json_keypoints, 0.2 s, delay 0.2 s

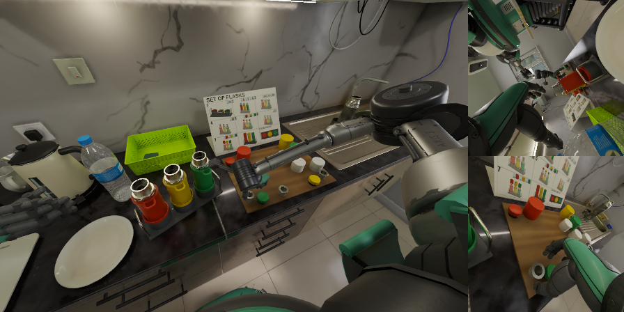R 390 -227 76, 0 0 -100, 64 -77 0, 59, tips 15 10 124, 23 84 126, 7 84 125, -10 40 66, -22 39 60. L 440 273 230, 69 -70 -20, 71 71 -1, 96, tips 15 12 123, 22 -105 124, 4 -106 125, -13 -107 121, -28 -105 102. Base. Head -23 40. Camera 94 -33 553, 68 -30 -67, -39 -92 1
{"right": {"points": [389.9, -226.7, 195.9, 364.5, -196.6, 75.8, 415.3, -257.0, 75.9], "thumb": [15.2, 10.0, 124.3], "index": [23.4, 84.1, 125.6], "middle": [6.5, 83.8, 125.3], "ring": [-9.8, 40.1, 65.9], "little": [-21.6, 39.1, 59.7]}, "left": {"points": [357.2, 356.4, 254.3, 481.1, 313.8, 229.7, 398.9, 232.1, 230.4], "thumb": [15.1, 12.0, 122.7], "index": [21.6, -105.3, 123.9], "middle": [4.0, -106.5, 125.2], "ring": [-12.9, -107.2, 121.5], "little": [-28.3, -104.5, 102.1]}, "base": [0.0, 0.0, 0.000], "head": [-0.396, 0.699]}

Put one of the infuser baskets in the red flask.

{"right": {"points": [390.1, -226.7, 184.6, 366.8, -199.2, 64.6, 413.3, -254.4, 64.6], "thumb": [15.2, 14.5, 124.3], "index": [23.4, 80.6, 125.6], "middle": [6.5, 79.3, 125.3], "ring": [-9.8, 40.2, 65.3], "little": [-21.4, 39.1, 59.8]}, "left": {"points": [357.3, 356.4, 254.3, 481.2, 313.8, 229.7, 398.9, 232.0, 230.3], "thumb": [15.2, 12.7, 122.7], "index": [21.2, -105.6, 124.0], "middle": [3.8, -106.4, 125.3], "little": [-28.6, -104.7, 102.4]}, "base": [0.0, 0.1, 0.000]}
